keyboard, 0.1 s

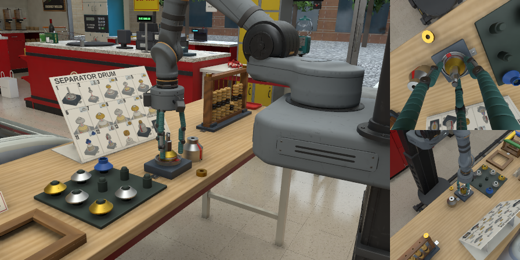R -76 396 1018, 1 100 0, -33 0 -94, 63. Base. Camera 1263, 1 31 95, 100 -2 0

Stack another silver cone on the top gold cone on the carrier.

> r17 s1 z6
